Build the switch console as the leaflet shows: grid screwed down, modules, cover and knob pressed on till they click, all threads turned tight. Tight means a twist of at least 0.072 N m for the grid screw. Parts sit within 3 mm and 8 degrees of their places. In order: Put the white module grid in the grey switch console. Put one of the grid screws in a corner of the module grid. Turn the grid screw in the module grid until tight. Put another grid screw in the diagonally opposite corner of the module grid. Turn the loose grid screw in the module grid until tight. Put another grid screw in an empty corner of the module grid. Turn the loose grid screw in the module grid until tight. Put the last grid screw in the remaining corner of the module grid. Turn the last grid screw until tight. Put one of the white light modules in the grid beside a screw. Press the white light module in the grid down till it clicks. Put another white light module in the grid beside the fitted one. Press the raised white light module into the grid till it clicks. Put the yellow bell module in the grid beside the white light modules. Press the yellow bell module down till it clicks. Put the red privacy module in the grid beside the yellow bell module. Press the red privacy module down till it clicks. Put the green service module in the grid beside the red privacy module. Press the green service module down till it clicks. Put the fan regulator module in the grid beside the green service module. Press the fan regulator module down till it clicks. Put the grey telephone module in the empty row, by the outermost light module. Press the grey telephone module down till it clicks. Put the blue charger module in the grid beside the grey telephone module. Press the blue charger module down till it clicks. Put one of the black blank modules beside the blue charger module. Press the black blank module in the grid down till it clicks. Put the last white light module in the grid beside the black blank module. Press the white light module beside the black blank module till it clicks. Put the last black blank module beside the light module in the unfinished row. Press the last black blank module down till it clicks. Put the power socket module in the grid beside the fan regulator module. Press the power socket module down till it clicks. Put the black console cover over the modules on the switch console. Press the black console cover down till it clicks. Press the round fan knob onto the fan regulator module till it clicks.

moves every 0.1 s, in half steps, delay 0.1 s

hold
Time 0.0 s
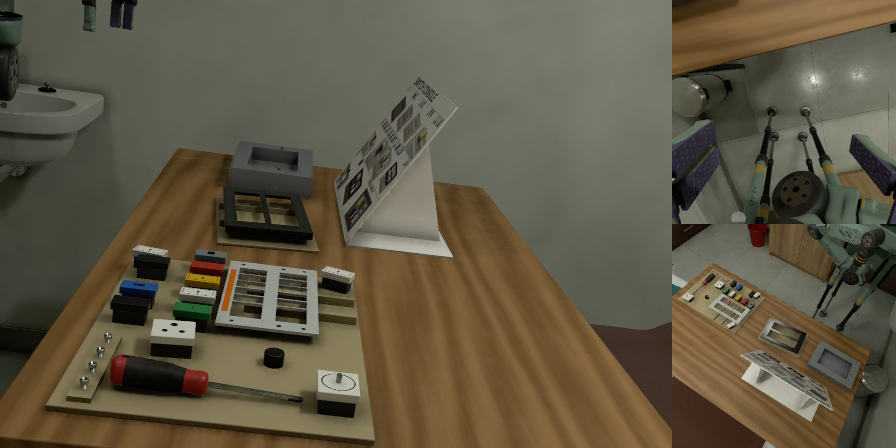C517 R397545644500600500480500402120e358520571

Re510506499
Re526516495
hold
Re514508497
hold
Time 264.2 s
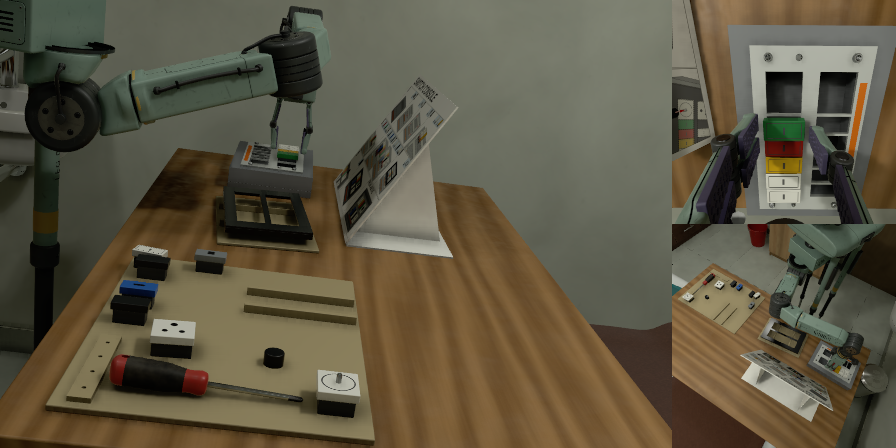C517 R487594682500600500400500498046e486542593

hold
hold
hold
hold
hold
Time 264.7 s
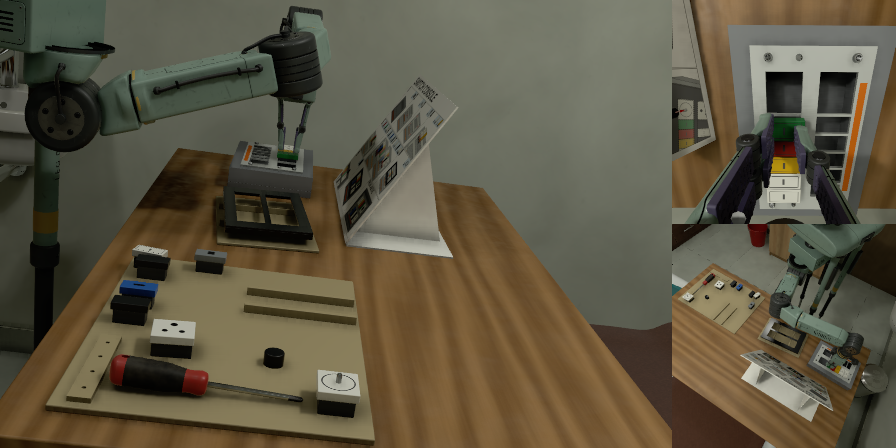C517 R487594682500600500400500498020e486542593

R500502500
R500508500
R500516500
R500520500
R500520500
R502522499
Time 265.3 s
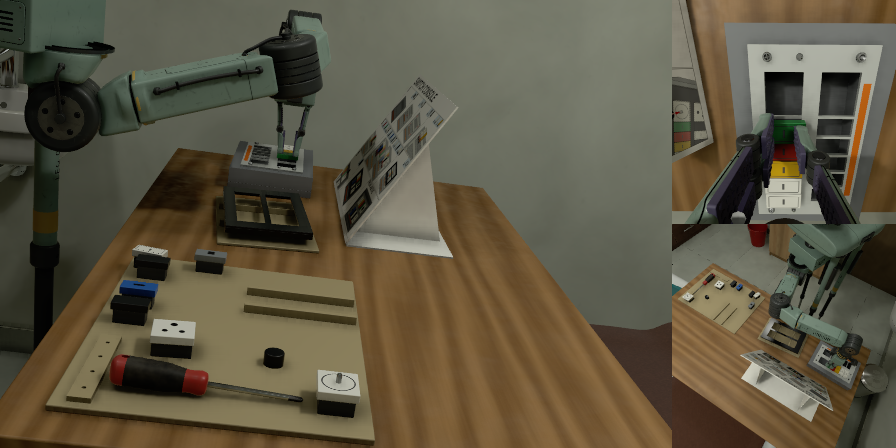C517 R487596682500600500400500498020e486544592

R502524499
hold
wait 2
R502498499
R501478497500500500538
R504452480
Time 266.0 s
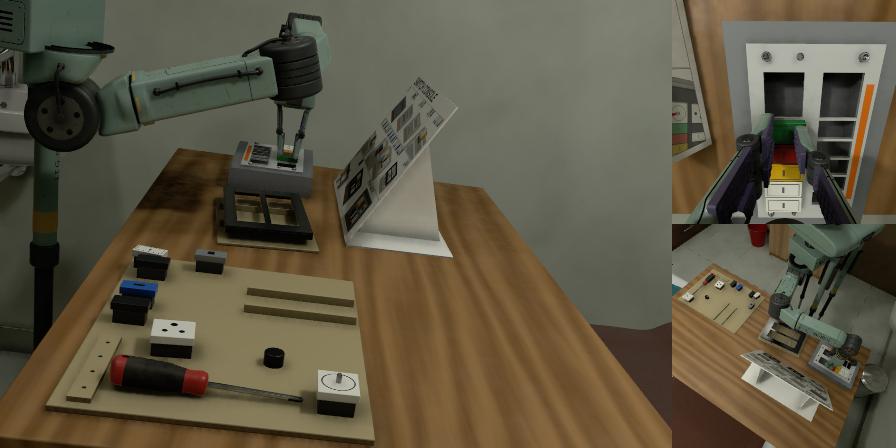C517 R488596682500600500400500498020e486543592

R505438452
R509452416
R513472390
R516488374
R516496370
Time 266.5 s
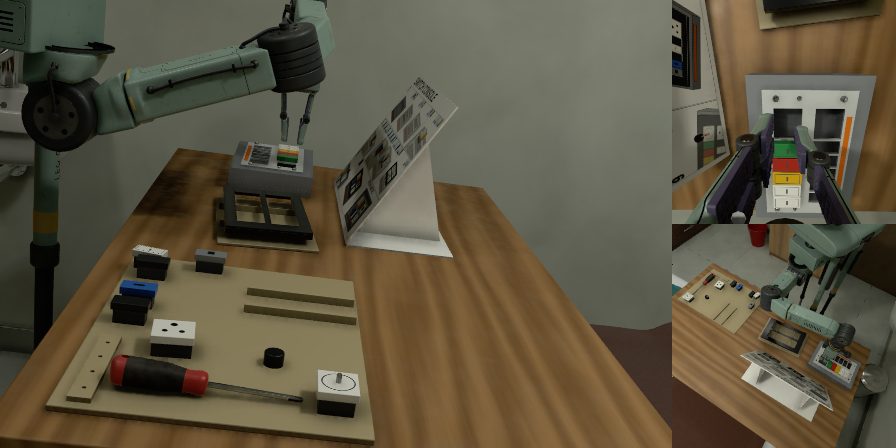C517 R490585663500600501400500498026e486538570

R515500370
R514500368e482518379
R514500368e472518383
R515502370e465520385
R515500370
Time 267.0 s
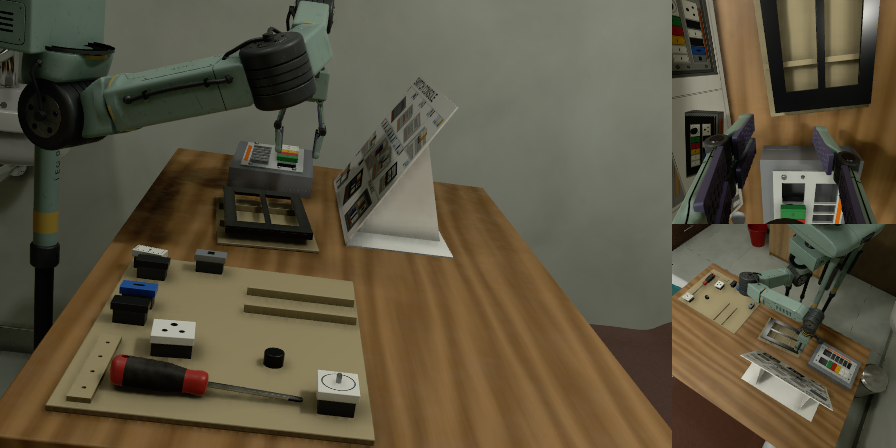C517 R493585629501600501400501498058e480541538

R515500372
R515502372e431500399
R516502370e420492403
R516500370
R515500372e418504420
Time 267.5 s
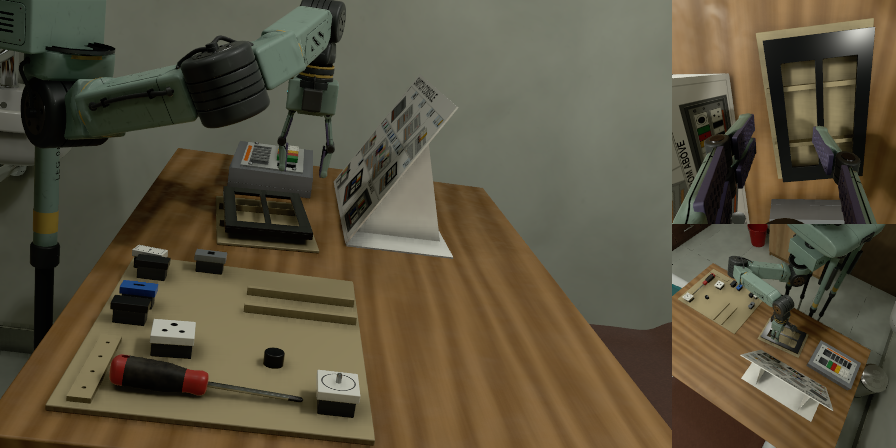C517 R497585595500600501400500498058e462544511

R515500370e413496431
R515498370e418502441
R515500370e413492450
R515502372498500501500e418490458
R515500372e429502465
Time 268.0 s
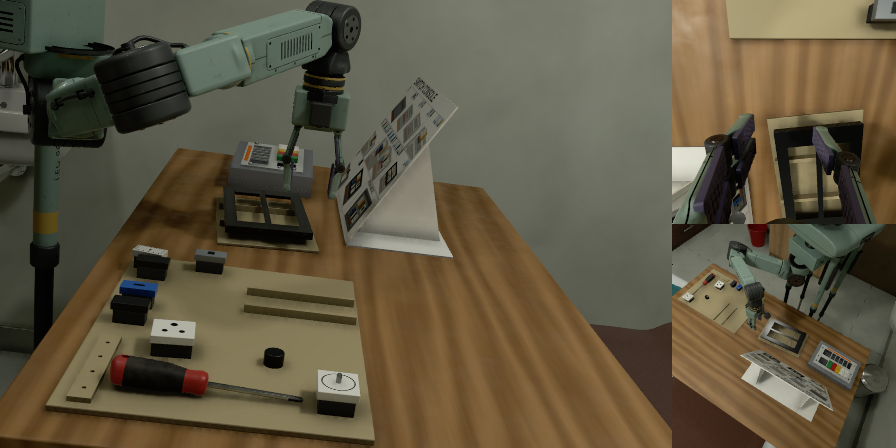C517 R501585562500600501400500498058e439543495

R515500372e440510472
R516502374e438490481
R516500374e444488485
R514498375
R515500372
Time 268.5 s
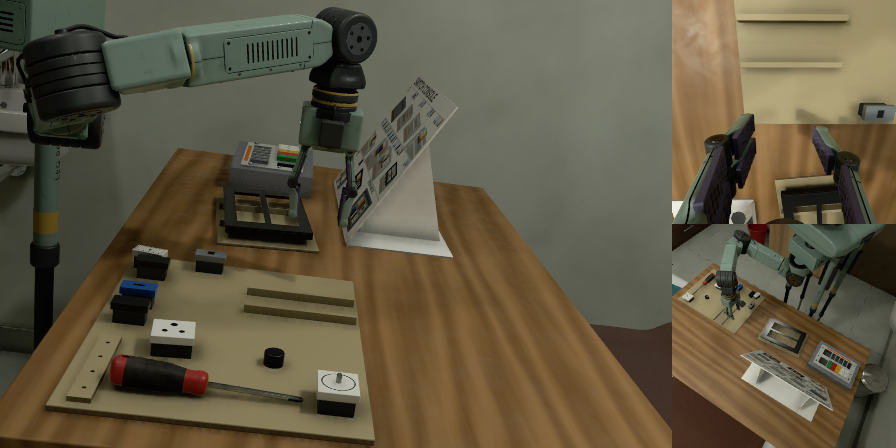C517 R505585528500600501400500497058e424544489

R515500372
R515500372e482494498
R516500374e489480504
R515500372
R517500371
